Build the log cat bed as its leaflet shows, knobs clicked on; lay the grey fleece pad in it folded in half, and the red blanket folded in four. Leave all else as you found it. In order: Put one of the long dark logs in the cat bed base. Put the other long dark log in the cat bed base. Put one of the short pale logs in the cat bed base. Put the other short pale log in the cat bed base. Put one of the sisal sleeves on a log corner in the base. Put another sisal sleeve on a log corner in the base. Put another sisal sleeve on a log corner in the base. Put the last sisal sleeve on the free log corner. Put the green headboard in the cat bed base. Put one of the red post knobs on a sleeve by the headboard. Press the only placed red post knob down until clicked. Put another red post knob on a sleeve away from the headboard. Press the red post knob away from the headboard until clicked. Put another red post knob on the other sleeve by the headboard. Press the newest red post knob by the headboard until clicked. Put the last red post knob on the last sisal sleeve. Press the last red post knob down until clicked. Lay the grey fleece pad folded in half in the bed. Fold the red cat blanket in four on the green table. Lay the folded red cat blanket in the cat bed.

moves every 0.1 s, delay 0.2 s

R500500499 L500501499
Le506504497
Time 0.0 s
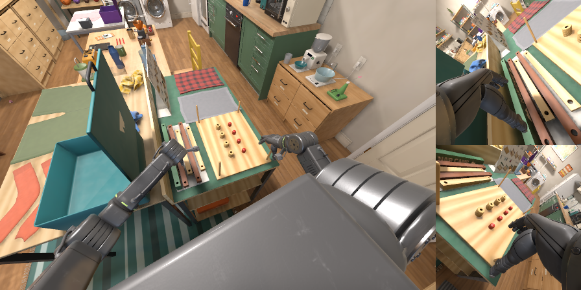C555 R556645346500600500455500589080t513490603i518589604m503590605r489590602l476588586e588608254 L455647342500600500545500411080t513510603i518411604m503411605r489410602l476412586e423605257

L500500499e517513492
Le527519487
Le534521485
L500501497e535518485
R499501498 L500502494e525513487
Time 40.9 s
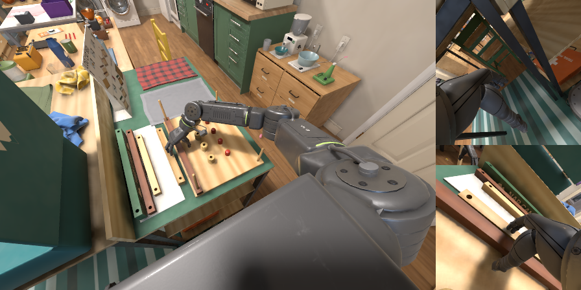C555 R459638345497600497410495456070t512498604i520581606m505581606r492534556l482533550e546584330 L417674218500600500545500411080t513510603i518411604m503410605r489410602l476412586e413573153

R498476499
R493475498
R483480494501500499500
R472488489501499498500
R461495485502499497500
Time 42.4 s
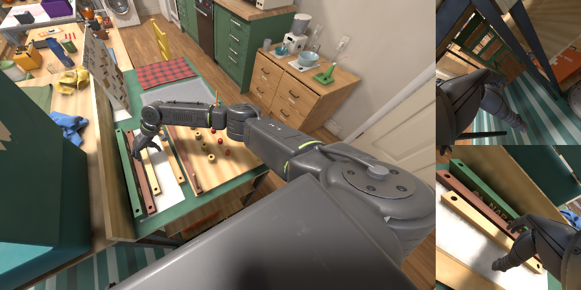C555 R430633335504600502411504454070t512498604i520581606m505581606r492534556l482533550e518579328 L417674218500600500545500411080t513510603i518411604m503410605r489410602l476412586e413573153

hold
hold
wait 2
R502501500
R502502501
R504502502
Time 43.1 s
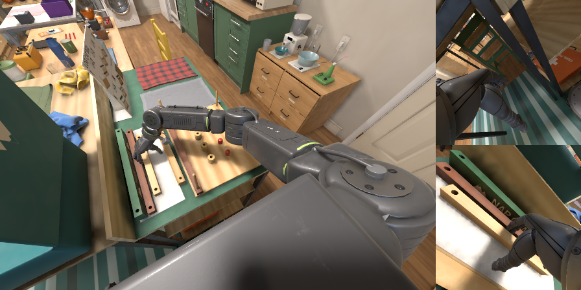C555 R429637335504600502411505454070t512498604i520581606m505581606r492534556l482533550e517581326 L417674218500600500545500411080t513510603i518411604m503410605r489410602l476412586e413573153

R505502502
R507502503i500499500m500499500
R508502504
R509501504
R510501504
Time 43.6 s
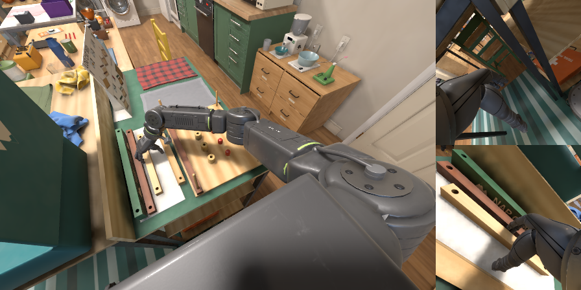C555 R431638336504600502411504454070t512498604i520581606m505581606r492534556l482533550e518582327 L417674218500600500545500411080t513510603i518411604m503410605r489410602l476412586e413573153

R510501504
R510501505
R510500505
R510500505
R510501505
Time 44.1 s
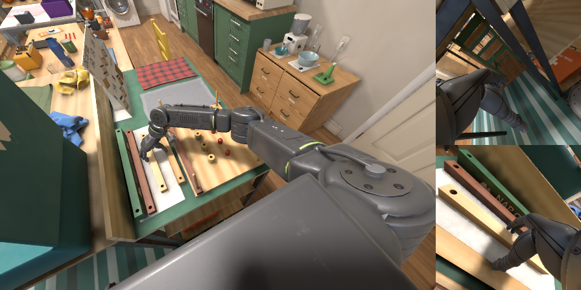C555 R435638338504600502411504454070t512498604i520581606m505581606r492534556l482533550e521582328 L417674218500600500545500411080t513510603i518411604m503410605r489410602l476412586e413573153

R510501504
R509501504
R509500504
hold
hold
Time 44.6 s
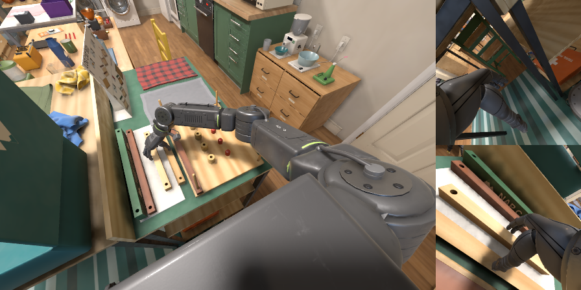C555 R438638340504600502411504454070t512498604i520581606m505581606r492534556l482533550e525582329 L417674218500600500545500411080t513510603i518411604m503410605r489410602l476412586e413573153

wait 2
R500498499
R499495499
R498493498
R495492496e497491503
R490494493
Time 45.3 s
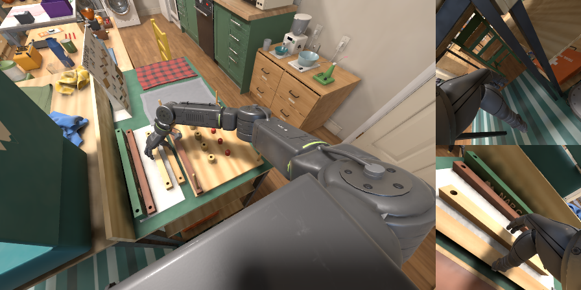C555 R439637340504600502411505454070t512498604i520581606m505581606r492534556l482533550e526582329 L417674218500600500545500411080t513510603i518411604m503410605r489410602l476412586e413573153

R485497491
R481499489
R478500488
R478500487
R480501488
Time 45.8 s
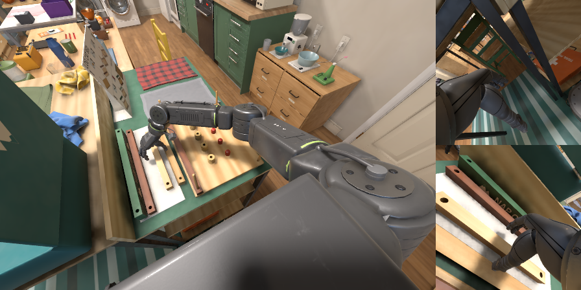C555 R434635338504600502411504454070t512498604i520581606m505581606r492534556l482533550e522580329 L417674218500600500545500411080t513510603i518411604m503410605r489410602l476412586e413573153

R485502490
R490503493
R496504497
R499505498
hold
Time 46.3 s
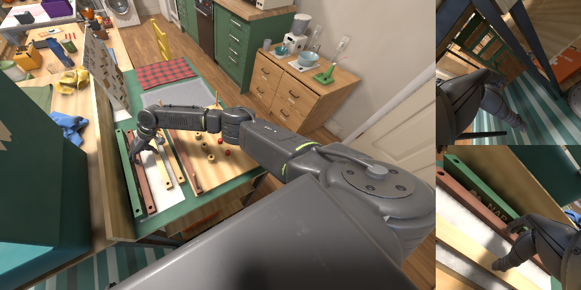C555 R426635333504600502411505454070t512498604i520581606m505581606r492534556l482533550e514580326 L417674218500600500545500411080t513510603i518411604m503410605r489410602l476412586e413573153

hold
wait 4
R501500501
hold
hold
hold
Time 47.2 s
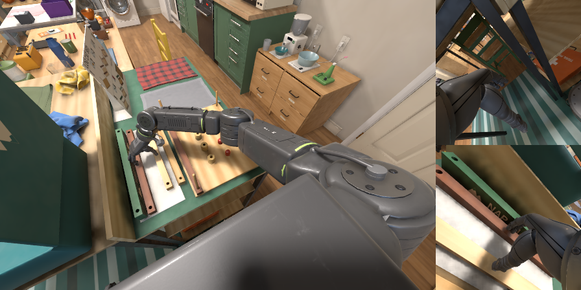C555 R425636333504600502411505454070t512498604i520581606m505581606r492534556l482533550e513581325 L417674218500600500545500411080t513510603i518411604m503410605r489410602l476412586e413573153

hold
R500501500
R500502499500500501500
R499503499
R500503499
R500503499
R501503499
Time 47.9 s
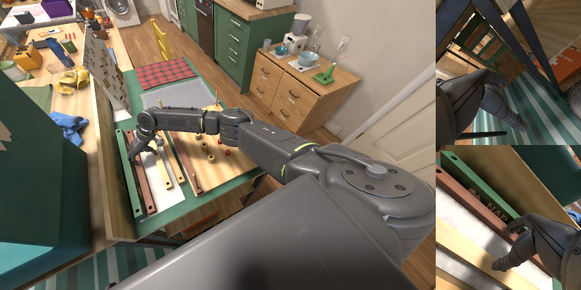C555 R425637333504600502411504454070t512498604i520581606m505581606r492534556l482533550e513581325 L417674218500600500545500411080t513510603i518411604m503410605r489410602l476412586e413573153

hold
R501503500m500501500
hold
hold
R501501500
hold
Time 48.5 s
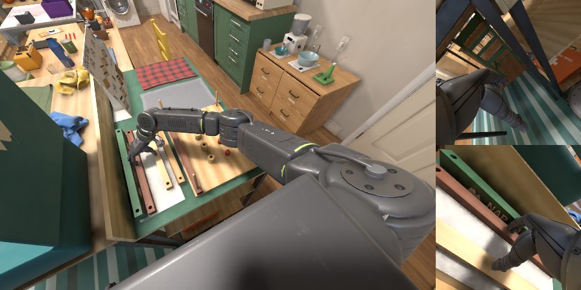C555 R425637333503600502411503454070t512498604i520581606m506581605r492534556l482533550e513581324 L417674218500600500545500411080t513510603i518411604m503410605r489410602l476412586e413573153

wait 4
R504501501
R506501502m499500500
R508501503
R509501504
R509501504m500498500
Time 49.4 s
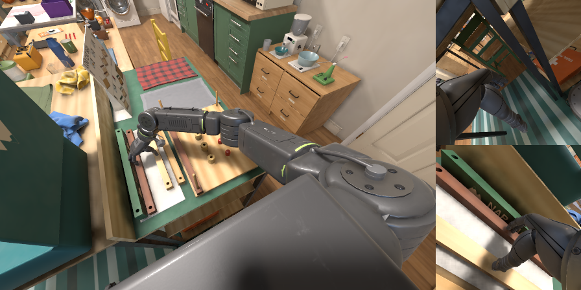C555 R426637333503600502411504454071t512498604i520581606m505582605r492534556l482533550e513581325 L417674218500600500545500411080t513510603i518411604m503410605r489410602l476412586e413573153

R509501504
R508501504500500499500
R508501504
R508501504m501498500
R509501504m501500500
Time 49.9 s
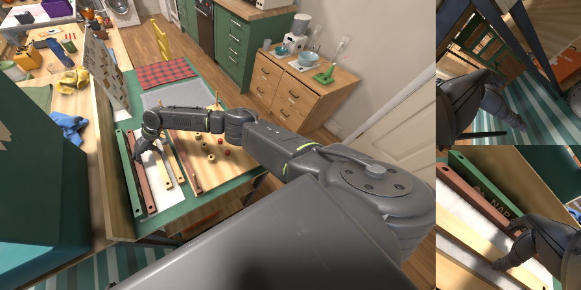C555 R429637335504600502411504454070t512498604i520581606m505581605r492534556l482533550e516582326 L417674218500600500545500411080t513510603i518411604m503410605r489410602l476412586e413573153

R509501503
R508501503m500501500
hold
R503501501
hold
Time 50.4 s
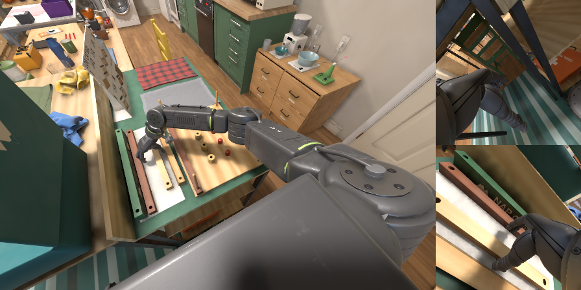C555 R432637337504600502411504454070t512498604i520581606m506581605r492534556l482533550e519582327 L417674218500600500545500411080t513510603i518411604m503410605r489410602l476412586e413573153

hold
R501498499500499501500t500494500i500506500m500506500
R499495498500499502500t500491499i500508499m500509500
R494495496i500507499
R490497494
R488500493
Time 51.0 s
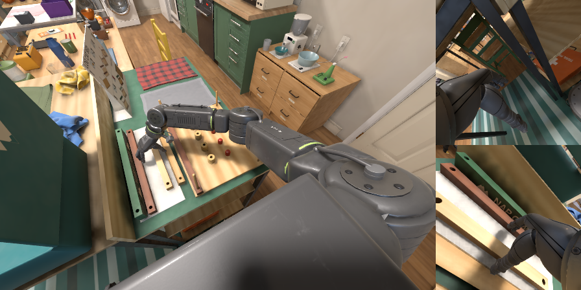C555 R432636336503600502412503453080t512491604i520587605m506588605r492534556l482533550e520582327 L417674218500600500545500411080t513510603i518411604m503410605r489410602l476412586e413573153

R490501493
R494503496
R498504498
R500504499
hold
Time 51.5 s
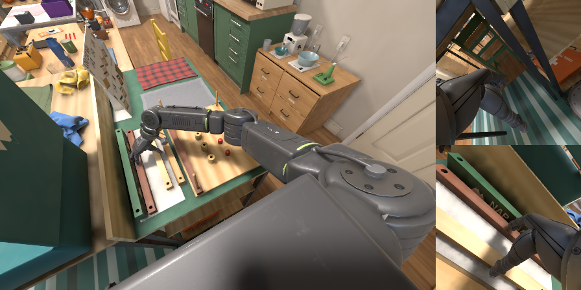C555 R428636334503600502412503453080t512489603i520589604m506590605r492534556l482533550e516582326 L417674218500600500545500411080t513510603i518411604m503410605r489410602l476412586e413573153

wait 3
R501501500
R501502500
R501503500
R501503500
hold
R501503500
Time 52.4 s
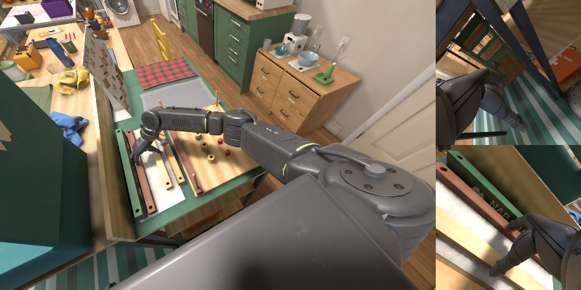C555 R427637334502600502412503453080t512489603i520589604m506590605r492534556l482533550e516582325 L417674218500600500545500411080t513510603i518411604m503410605r489410602l476412586e413573153

hold
Rm499500501
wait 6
R502503500
R503503501
R504503501
R505503502
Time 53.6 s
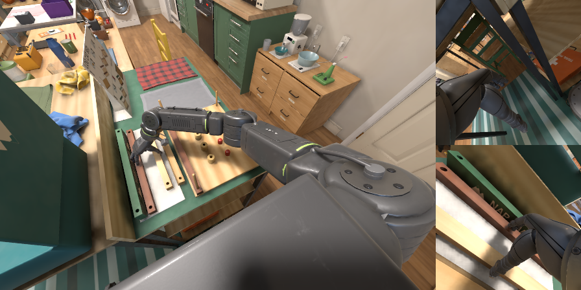C555 R427637334502600502412502453080t512489603i520589604m505590605r492534556l482533550e515582325 L417674218500600500545500411080t513510603i518411604m503410605r489410602l476412586e413573153

R505503502
R505502502
R505502502m499496501
R505502502m500495501
Rm500494501
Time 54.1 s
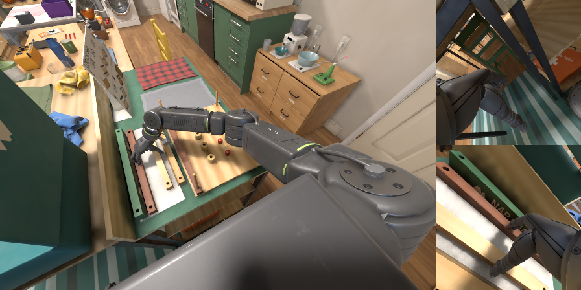C555 R429637335502600502412502453080t512489603i520589604m505594605r492534556l482533550e517583326 L417674218500600500545500411080t513510603i518411604m503410605r489410602l476412586e413573153

Rm500494501
Rm500493501
hold
Rm500494502
hold
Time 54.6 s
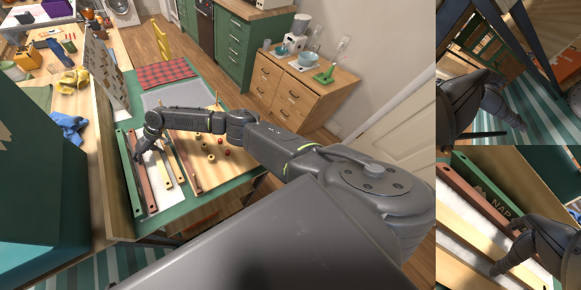C555 R430637335502600502412502453080t512489603i520589604m505591605r492534556l482533550e518583326 L417674218500600500545500411080t513510603i518411604m503410605r489410602l476412586e413573153

R502503500
Rm501496501
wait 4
Rm500498501
hold
Rm500499501
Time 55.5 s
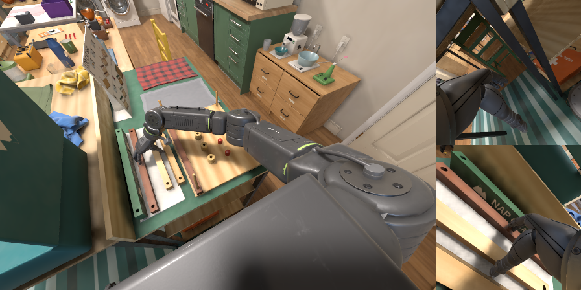C555 R430637335501600501412502453080t512489603i520589604m506588605r492534556l482533550e518583326 L417674218500600500545500411080t513510603i518411604m503410605r489410602l476412586e413573153

hold
hold
Rm500499500
hold
Rm500499500
hold
Rm500499501
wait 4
Rm499499501
hold
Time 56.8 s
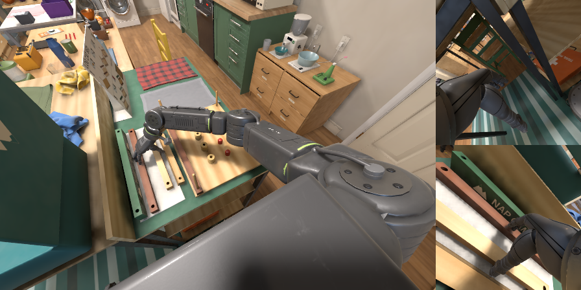C555 R430637335501600501412502453080t512489603i520589604m506590605r492534556l482533550e518583326 L417674218500600500545500411080t513510603i518411604m503410605r489410602l476412586e413573153

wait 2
Rm500498501
hold
Rm500497501
R503503501
R504503502
R506503502
R506503502m500496501
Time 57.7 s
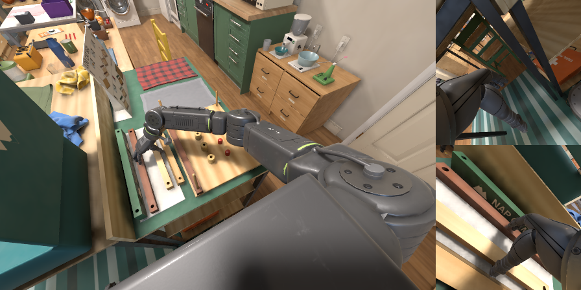C555 R430637335501600501412502453080t512489603i520589604m505591605r492534556l482533550e518583326 L417674218500600500545500411080t513510603i518411604m503410605r489410602l476412586e413573153

R506503503m501495501
R506502503m501494501
R506502503m501493501
R506503502m500493501
R506503502
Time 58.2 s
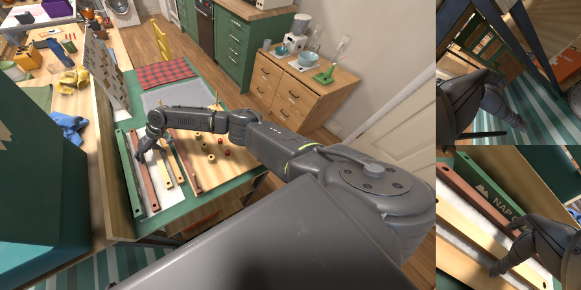C555 R432637336501600502412502453080t512489603i520589604m506591605r492534556l482533550e520583327 L417674218500600500545500411080t513510603i518411604m503410605r489410602l476412586e413573153

R507503502
R507502503
R507502503
R506503503m500495501
R506503502
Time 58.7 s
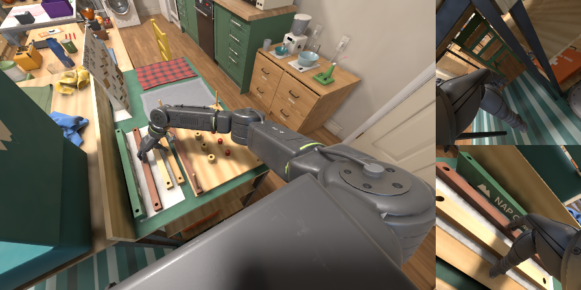C555 R434637337501600502412502453080t512489603i520589604m506589605r492534556l482533550e522583327 L417674218500600500545500411080t513510603i518411604m503410605r489410602l476412586e413573153

hold
hold
hold
hold
hold
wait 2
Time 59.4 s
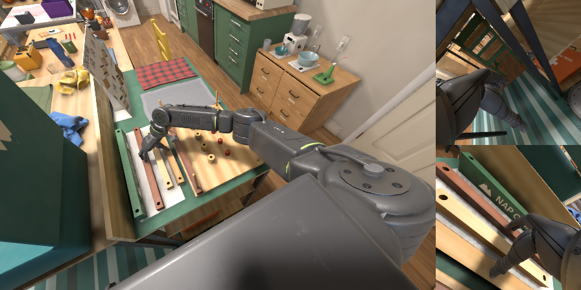C555 R435637338501600502412502453080t512489603i520589604m505590605r492534556l482533550e523583328 L417674218500600500545500411080t513510603i518411604m503410605r489410602l476412586e413573153

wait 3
R501499500t500509501i500492501m500493500
R501498500t500515501i500487501m500489500
R500495499t500515501i500486501m500487500
R498494498t500513500i500488500m500487500
R497494498500500500500t500513500i500488500m500488500
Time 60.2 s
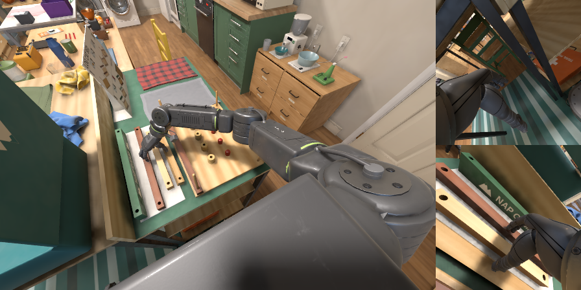C555 R435637338502600502412503453067t512500604i520579605m505581605r492534556l482533550e523583328 L417674218500600500545500411080t513510603i518411604m503410605r489410602l476412586e413573153

R496496497499501501500t500512500i500489500m500488500
R495498497t500505500i500495500m500490500
R495500496t500503500i500495500m500495500
R494501496499500501500i500498500m500499500
R494501496t501514497i499492498m500495498r500500498l500500499
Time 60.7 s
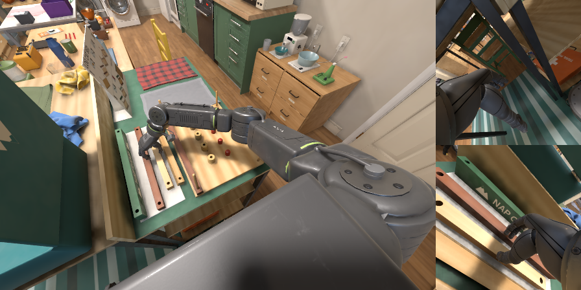C555 R433635337502600501411502454036t512515604i520564606m505563605r492534556l482533550e522582328 L417674218500600500545500411080t513510603i518411604m503410605r489410602l476412586e413573153

R494501496t501500500i500499500m500499500r500501500l500500501
R495501497500501501500t501510498i499494499m500494499r500500499l500500499
R495501497t500495501i500503501m500501501r500500501l500500501
R494501496499501502500
R494500496t499494501
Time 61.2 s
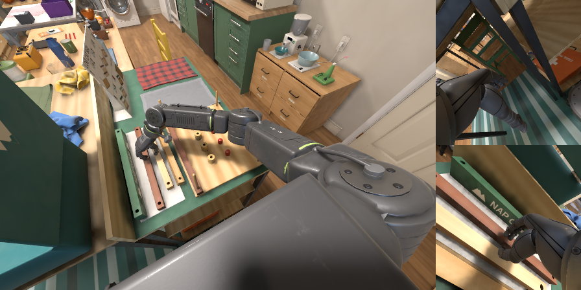C555 R430635335501600500411501454022t513523603i519557605m505559604r492534555l482533550e519582327 L417674218500600500545500411080t513510603i518411604m503410605r489410602l476412586e413573153

R494500496
R494500497500500501500
R494501497500500501500
R494501496499500501500
R495501496499500501500
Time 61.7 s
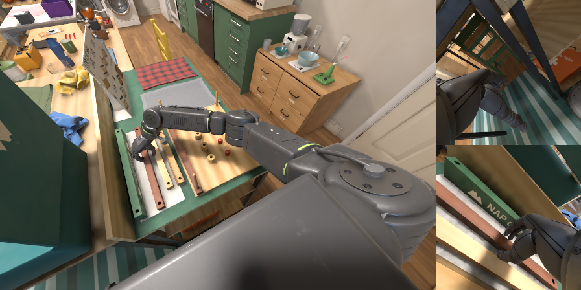C555 R427635334499600499411499455031t513518604i520561606m505561605r492534556l482533551e517583326 L417674218500600500545500411080t513510603i518411604m503410605r489410602l476412586e413573153

R495502496499501501500
R496504497
R497505498500500501500
R499506498500500501500
R500507499
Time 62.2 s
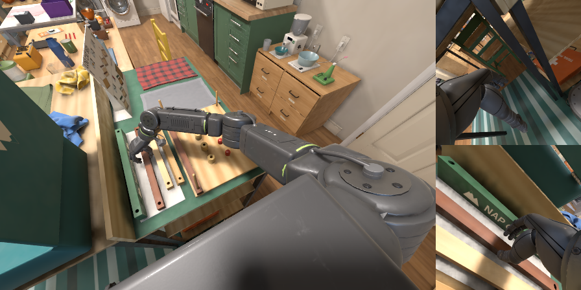C555 R424636332498600498411497455031t513518604i520561606m505561605r492534556l482533551e515583324 L417674218500600500545500411080t513510603i518411604m503410605r489410602l476412586e413573153

R501507500
R501505500
hold
hold
hold
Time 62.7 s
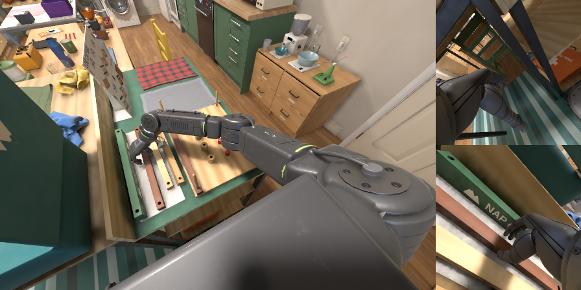C555 R424638332497600498411497455031t513518604i520561606m505561605r492534556l482533551e514584323 L417674218500600500545500411080t513510603i518411604m503410605r489410602l476412586e413573153

R501502500
R501503500
R501505500
R501505500
R501505499
R501505499
R501505499500499501500
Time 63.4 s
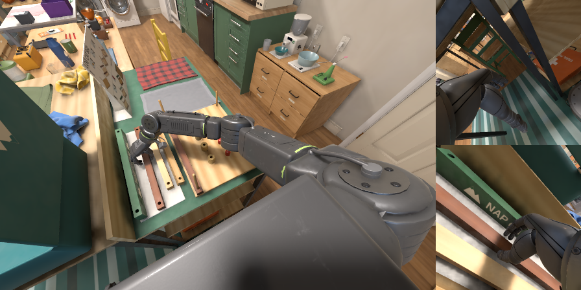C555 R424639332497600498411497455031t513518604i520561606m505561605r492534556l482533551e514585323 L417674218500600500545500411080t513510603i518411604m503410605r489410602l476412586e413573153

R500506500
hold
hold
hold
hold
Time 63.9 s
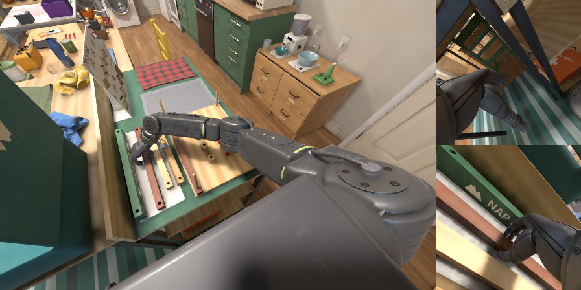C555 R424641332497600498411496455031t513518604i520561606m505561605r492534556l482533551e513586322 L417674218500600500545500411080t513510603i518411604m503410605r489410602l476412586e413573153

Rt500505500i500494500m500495500
hold
Rt500501500i500494500m500495500
Rt500498500i500498500
Rt501514497i499493498m500495498r500500499l500500499
Rt503529490i499488495m499490495r500500497l501500498
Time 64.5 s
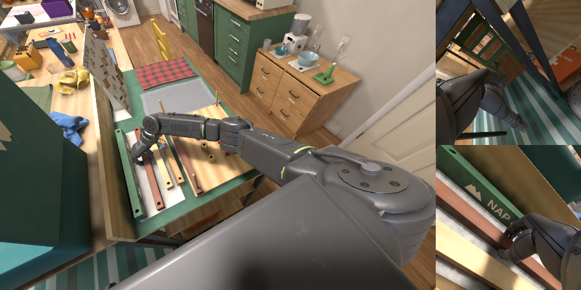C555 R424641332497600498411496455024t512519605i520556606m505556605r492534556l482533551e513586322 L417674218500600500545500411080t513510603i518411604m503410605r489410602l476412586e413573153

Rt504537483i498483493m499485493
Rt504535484l501500498
Ri497481493m500484493r500500498l501500498
Rr500500498
Rr500500498l500500498
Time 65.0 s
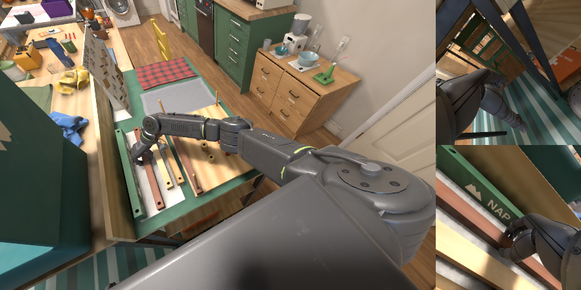C555 R424641332497600498411496455020t512523604i520555605m505556605r492534553l483533548e513586322 L417674218500600500545500411080t513510603i518411604m503410605r489410602l476412586e413573153

hold
Rr500500498l500500498
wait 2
R501498500t505534484r500501498l500501499
R501494500
R501488500
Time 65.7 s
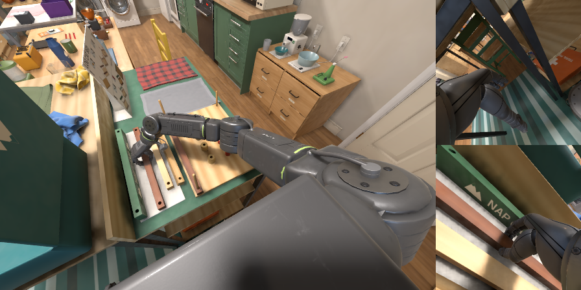C555 R424641332497600498411496455020t512523604i520555605m507555605r492534549l482533545e513586322 L417674218500600500545500411080t513510603i518411604m503410605r489410602l476412586e413573153

R501483499
R501480499i498482493r500501499l500501499
R501479500
R502478500
R501477500e504486509
